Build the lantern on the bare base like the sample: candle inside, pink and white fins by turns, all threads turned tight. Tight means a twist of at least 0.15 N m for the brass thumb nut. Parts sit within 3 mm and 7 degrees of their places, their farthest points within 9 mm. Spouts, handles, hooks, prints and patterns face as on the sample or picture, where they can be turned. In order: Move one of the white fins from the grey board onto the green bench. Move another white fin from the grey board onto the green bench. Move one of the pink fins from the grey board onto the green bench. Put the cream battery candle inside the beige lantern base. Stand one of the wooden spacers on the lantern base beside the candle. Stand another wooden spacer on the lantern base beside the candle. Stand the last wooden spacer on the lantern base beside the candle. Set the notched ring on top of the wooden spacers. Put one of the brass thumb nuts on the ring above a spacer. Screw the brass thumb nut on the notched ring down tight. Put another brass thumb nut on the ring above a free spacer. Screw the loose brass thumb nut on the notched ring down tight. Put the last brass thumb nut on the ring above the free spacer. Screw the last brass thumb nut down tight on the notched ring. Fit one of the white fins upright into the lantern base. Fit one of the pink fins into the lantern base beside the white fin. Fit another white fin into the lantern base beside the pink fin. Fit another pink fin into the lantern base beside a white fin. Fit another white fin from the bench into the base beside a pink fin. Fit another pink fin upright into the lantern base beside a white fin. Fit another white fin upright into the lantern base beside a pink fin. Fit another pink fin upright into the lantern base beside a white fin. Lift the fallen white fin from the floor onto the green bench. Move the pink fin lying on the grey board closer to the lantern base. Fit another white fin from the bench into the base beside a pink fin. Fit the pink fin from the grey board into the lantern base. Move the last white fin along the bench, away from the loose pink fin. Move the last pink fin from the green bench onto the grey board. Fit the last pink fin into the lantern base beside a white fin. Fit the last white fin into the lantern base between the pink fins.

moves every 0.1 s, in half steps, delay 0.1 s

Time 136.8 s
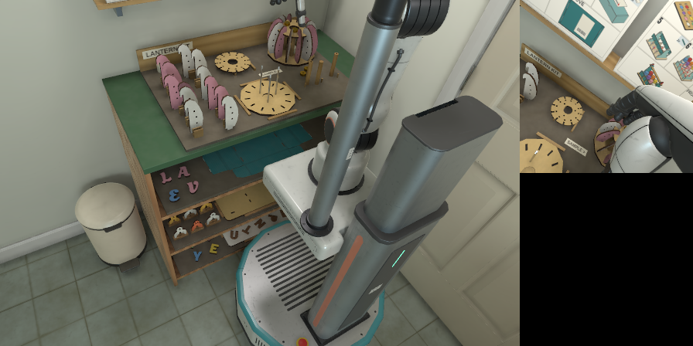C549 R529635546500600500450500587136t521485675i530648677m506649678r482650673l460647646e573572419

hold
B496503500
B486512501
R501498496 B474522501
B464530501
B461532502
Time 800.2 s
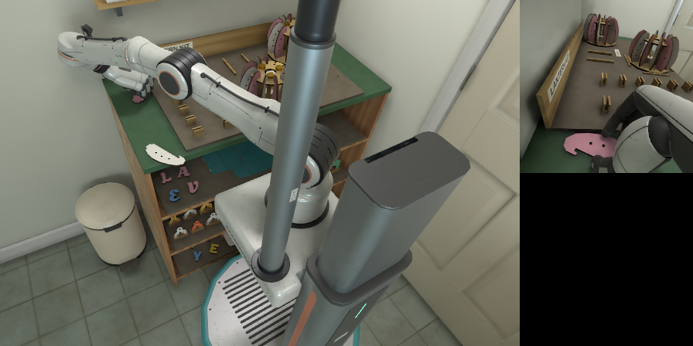C549 R401706528493591541599501516020t521537677i522595678m509561605r486557594l470556585e462630441

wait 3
R504496501
Ri499502500
R504496499t500503500i499499500
Rt500505500i500496500
hold
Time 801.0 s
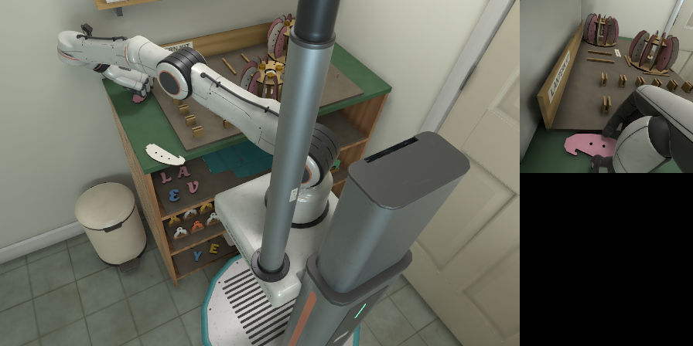C549 R401706528493591541599501516018t521539677i521595678m509562605r486557594l470556585e462629441

Rt500504500i500495500
Rt500504500i500495500
Rt500504500i500495500
Rt500504500i501495500
Rt500504500i501495500
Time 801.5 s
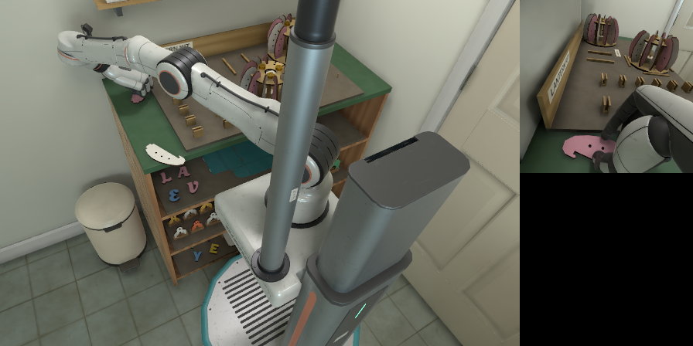C549 R401706528493591541599501516009t521545677i522589678m509562605r486557594l470556585e462629441

Rt500502499i500497499
Rt501507498i501492498m500500497r500500497l501500497
Rt501511496i502488496m500499495r500500496l501501496
Rt501513496i502488496r500500496
Rm500500495r500500496l501501496
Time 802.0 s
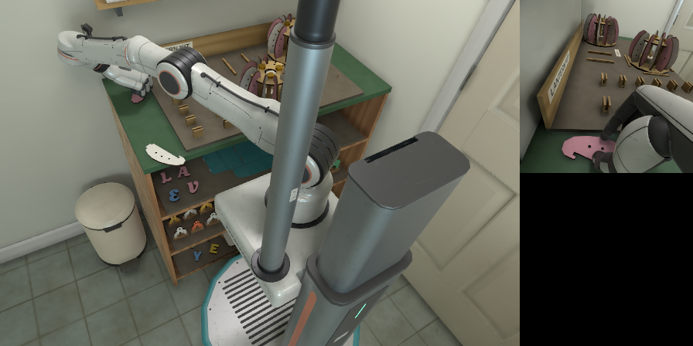C549 R401706528493591540599501516009t521544676i523587678m509561601r486557590l470556581e462629441

Rm500500495r500500496
Rr500500496l501501497
Rm500500496r500501496l500501497
Rm500500496r499501496l500501497
hold
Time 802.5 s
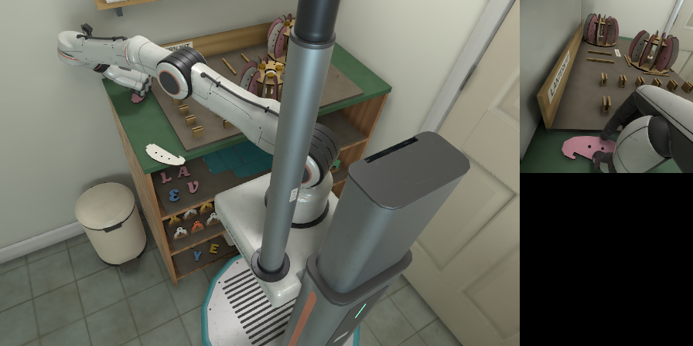C549 R401706528493591541599501516009t521544676i522588678m509561594r486558584l470558576e462629441

Rm500501496r499501496l500501497
hold
hold
R502496499m500502498r500502499l500501498
R502494499
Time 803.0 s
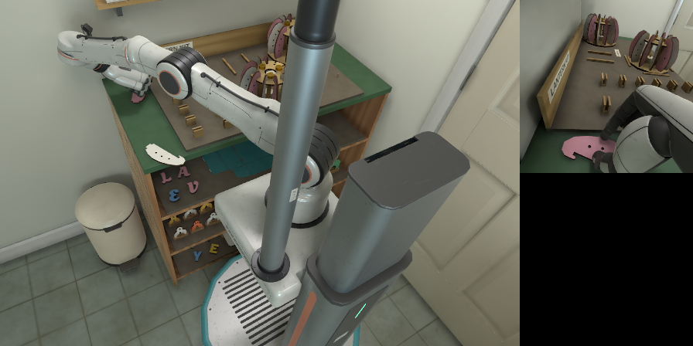C549 R401706528493591541599501516010t521544676i522588678m509563590r486559580l469559573e462629441

R501492496
R502490492r499502499
R504486487
R505484481
R507482475
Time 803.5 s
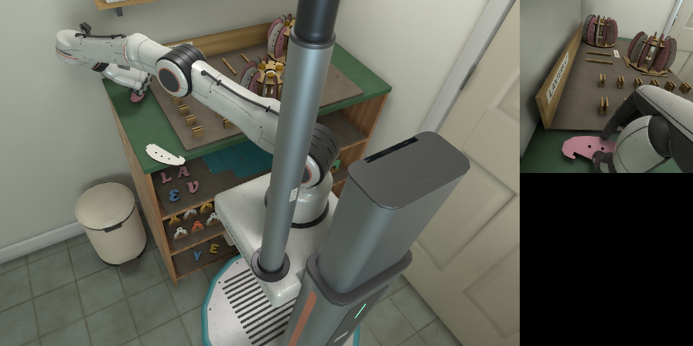C549 R401703525492591541599501516010t521544676i522588678m509564589r485561579l469560572e462625440

R509486476
R507488483
hold
hold
hold
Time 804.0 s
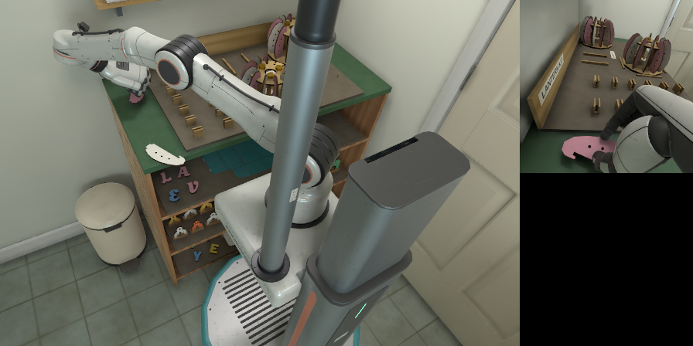C549 R401701522492591541599501516010t521544676i522588678m509564589r485561579l469560572e463620438

R509494492497488503500
R513492483496476507500
R519488476495470511500
R520490472492464512500
R521488471492460514500
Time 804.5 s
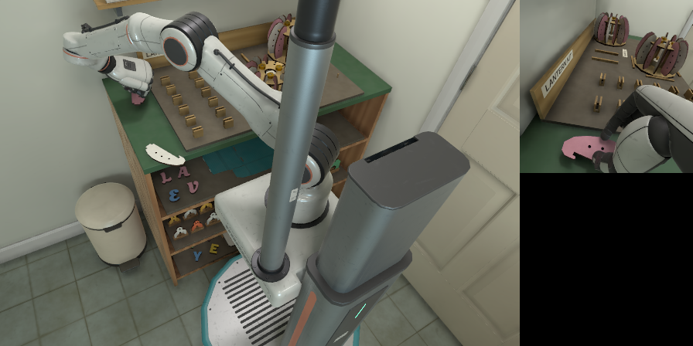C549 R403700518478591534592508537010t521544676i522588678m509564589r485561579l469560572e472599434

R522486467492458514500
R524486467492454514500
R526486468490452514500
R526486468488450511500
R525486470488452511500
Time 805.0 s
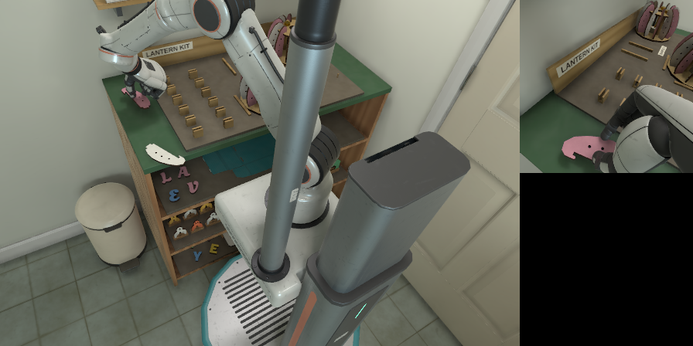C549 R408698508456589512567523571010t521544676i522588678m509564589r485561579l469560572e490578427

R527486470488452511500
R527486472487450509500
R526486474488452507500
R523486477490458506500
R522486479491460504500
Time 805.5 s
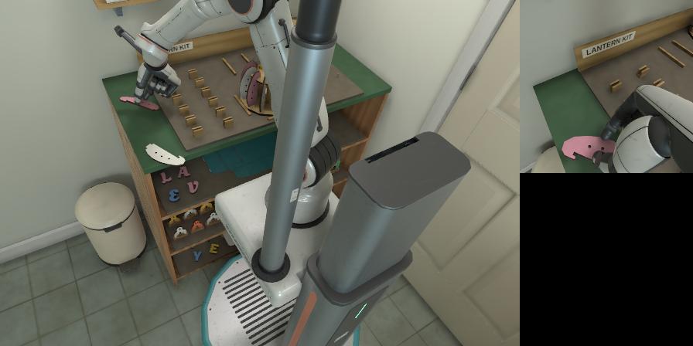C549 R414695499451585482529535589010t521544676i522588678m509564589r485561579l469560572e505570424

R520488481491462502500
R518488480493462502500
R519488478493462504500
R519486476491462502500
R522486473491456502500
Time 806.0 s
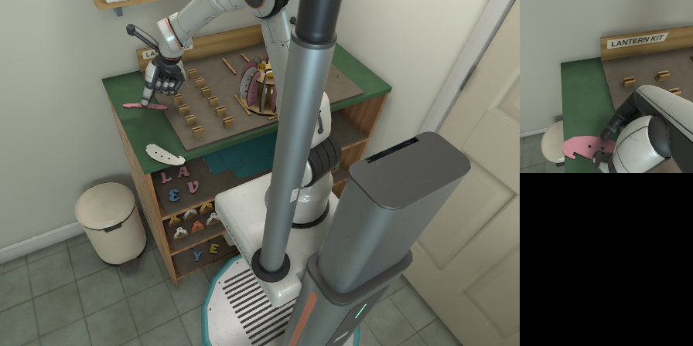C549 R419692492460583461496542591010t521544676i522588678m509564589r485561579l469560572e510568425

R523486471493452502500
R523484469494450500500
R525484470494448498500
R530488473496448499500
R534490476498448501500
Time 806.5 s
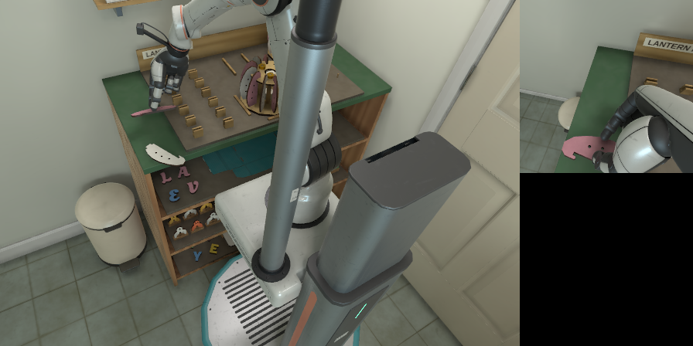C549 R427688483483581444457545578010t521544676i522588678m509564589r485561579l469560572e513568427

R539490480499448502500
R543492481501448502500
R546494484503448503500
R548494486505450505500
R549496487504450507500
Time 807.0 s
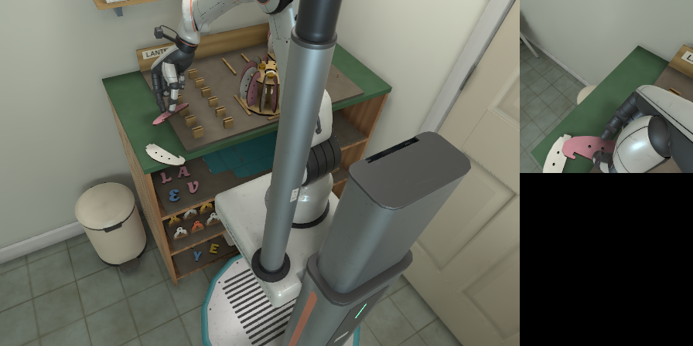C549 R440687479508583445424541551010t521544676i522588678m509564589r485561579l469560572e515568429

R552496486506450508500
R554496486506450510500
R556496487506450514500
R555498489504452516500
R555498489504452516500
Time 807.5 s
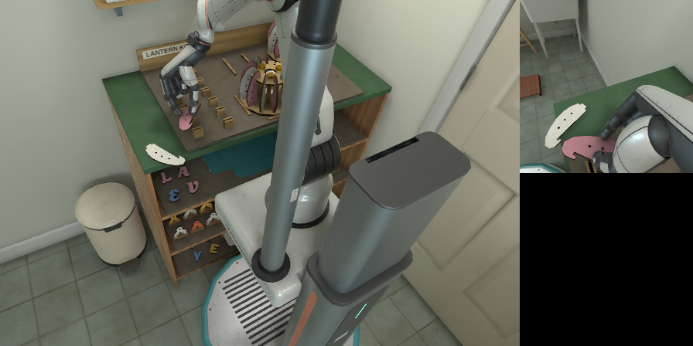C549 R454687476520589458405528513010t521544676i522588678m509564589r485561579l469560572e519567428

R558500487501452517500
R558500487498454520500
R559504490498454522500
R557508489496454520500
R553514490495458517500
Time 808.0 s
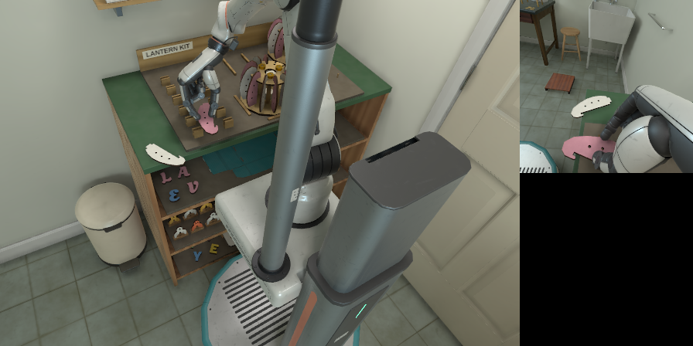C549 R469688474518593469405509471010t521544676i522588678m509564589r485561579l469560572e522567431

R543526494496466515500
R528542496495478509500
R513548498
R502542499
R501528498
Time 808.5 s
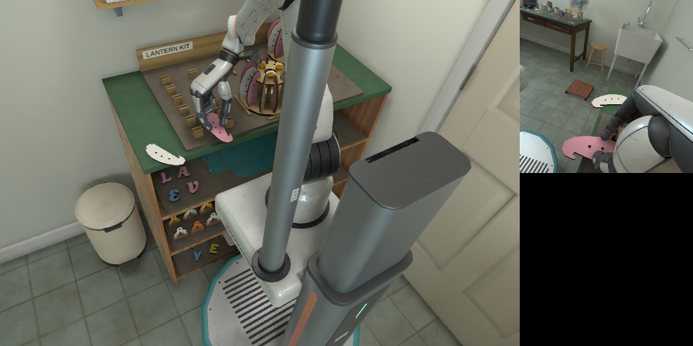C549 R475698473516594469411500455010t521544676i522588678m509564589r485561579l469560572e521572440

R502512499
R502502499
hold
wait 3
R501498498
R499498498
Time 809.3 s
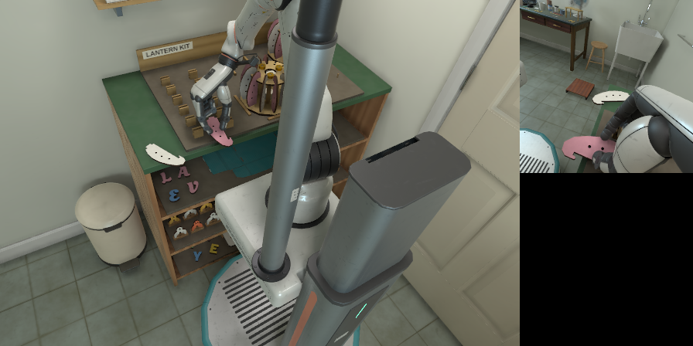C549 R475700473516594469411501455010t521544676i522588678m509564589r485561579l469560572e520572440

hold
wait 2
R502500499
R502504499
R502508499
R502510499
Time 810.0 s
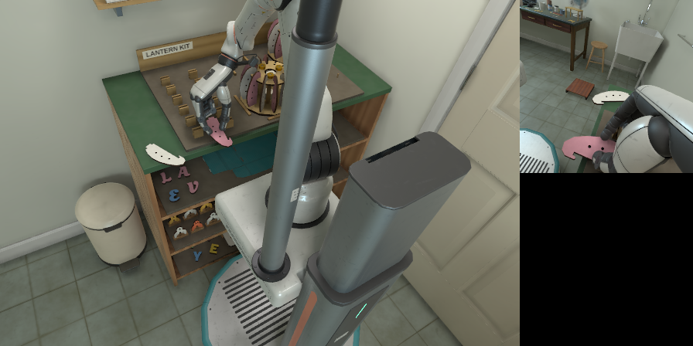C549 R475700473516594469411501455010t521544676i522588678m509564589r485561579l469560572e520573441

R502510499
R502508499
R502508499
R501508498
R501498498t501512497l500499501
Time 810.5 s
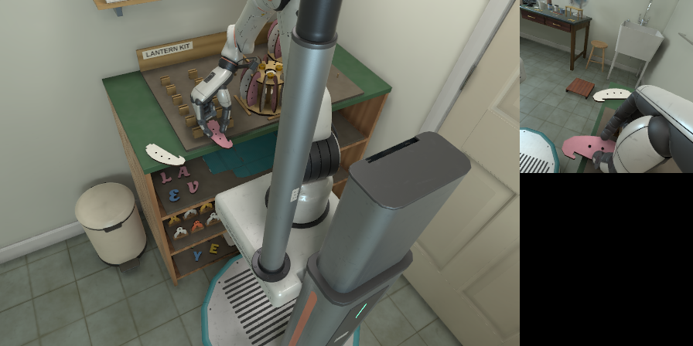C549 R475703473516594469411501455010t521544676i522588678m509564589r485561579l469560572e520573442

Rt500507498i500494498m500500503r500499502l501499502
Rt500497499i499504499m500498509r501497509l501498505
Rt500492500i499510500m500496512r500498509l502497511
R502498501t500490500i499510500m499498512r500498506l501498506
Rt500493501r500500503
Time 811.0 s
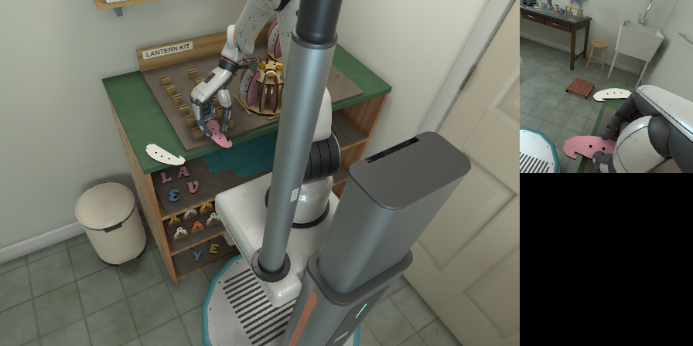C549 R475703473516594469411501455016t521540676i522594678m510561599r486559588l470557580e520573442

Ri500502500r500500503l500500503
Rm500501502r500500503l501499504
Rr500500503
Rr500499502
R501498498r500499502
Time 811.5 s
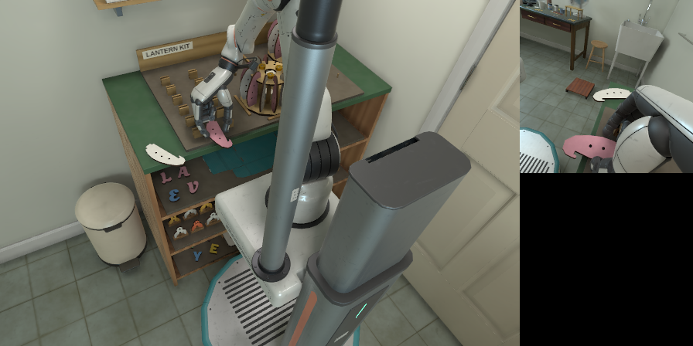C549 R475703473516594469411501455024t521535677i522598678m509562605r486558592l470555584e520573442

R501492498
R501486498
R502476499
R502466499
R502470501
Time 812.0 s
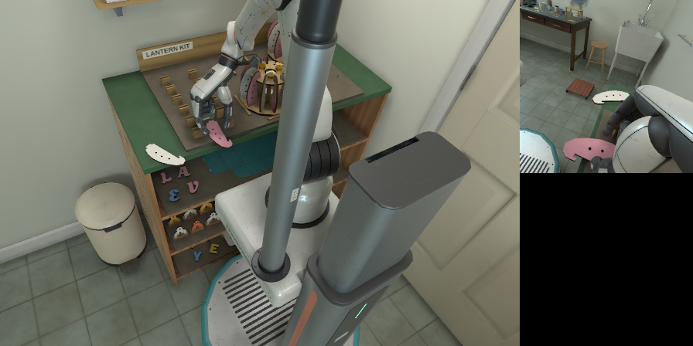C549 R475698473516594469411501455024t521535677i522598678m509562605r486557594l470555585e521571439

hold
R501498498
hold
hold
hold
R502490499
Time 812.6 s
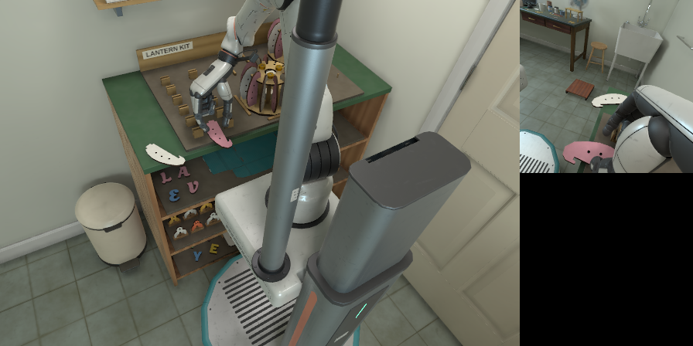C549 R475696473516594469411501455024t521535677i522598678m509562605r486557594l470555585e521571439

R503480497
R504464495
R505450491
R507442491
R507446491
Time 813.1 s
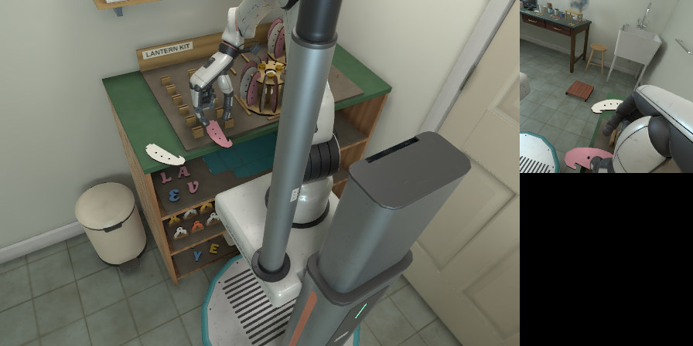C549 R476686472516594470411501455024t521535677i522598678m509562605r486557594l470555585e524567432

R504458493
R504474495
R502488499
hold
hold
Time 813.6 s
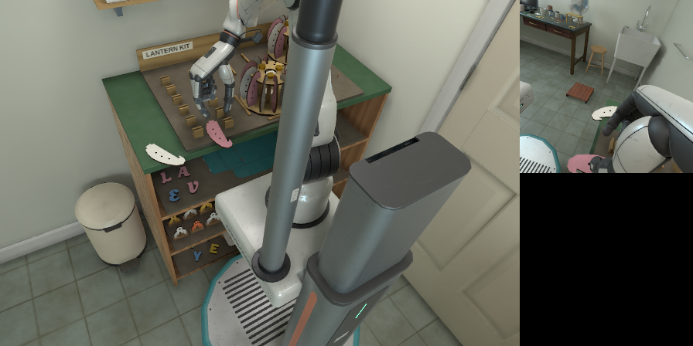C549 R477680471516594469411501455024t521535677i522598678m509562605r486557594l470555585e525566429

R501500498
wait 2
R499500498 B500499500
R497500497 B499498500
R494498498 B499496500
R494498498 B498496500
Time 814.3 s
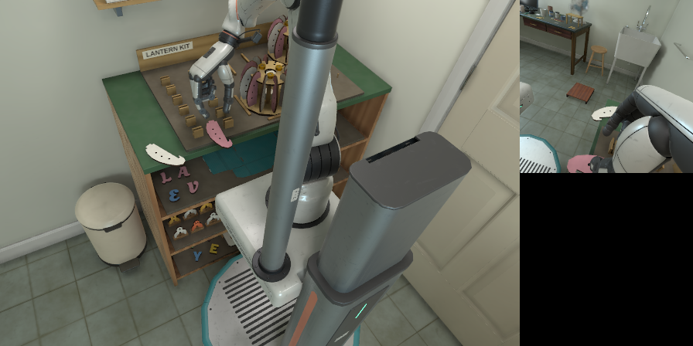C549 R476680471517594469411501455024t521535677i522598678m509562605r486557594l470555585e525566429

R492498498 B498495500
R489498495 B498494500
R487498494 B498493500
R487500496 B498493500
R487500496 B497492500
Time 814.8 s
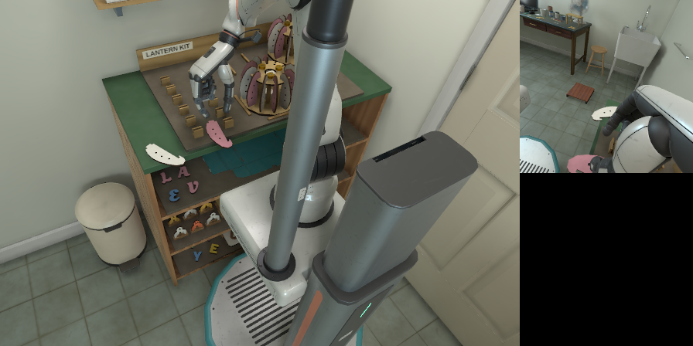C549 R476680471517594469411501455024t521535677i522598678m509562605r486557594l470555585e528566430

R485498496 B497491500
R483498495 B497490500
R481498495 B497490500
R479498494 B496489500
R477498493 B496488500
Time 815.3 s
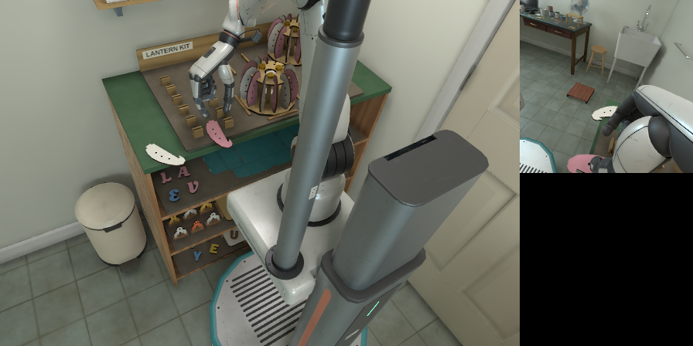C549 R476680471517594469411501455024t521535677i522598678m509562605r486557594l470555585e531566431

R477500493 B496487500
R477500493 B496487500
R475498493 B495487500
R473498492 B495486500
R473498492 B495485500
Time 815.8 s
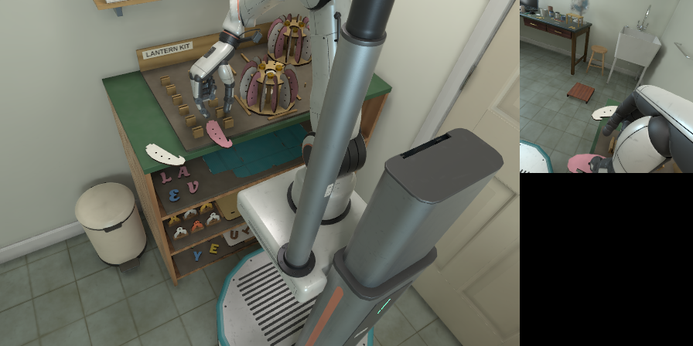C549 R476680471517594469411501455024t521535677i522598678m509562605r486557594l470555585e536567433

R473498494 B495485500
R471498494 B495485500
R471498492 B495485500
R471498492 B495484500
R469498493 B494484500
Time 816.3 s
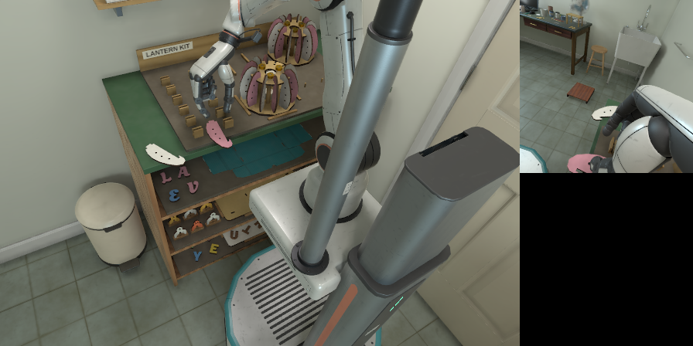C549 R477680471517594469411501455024t521535677i522598678m509562605r486557594l470555585e541568436

R469498493 B494484500
R467498491 B494483499
R469498491 B495483500
R471498492 B495483500
R469500491 B495484500
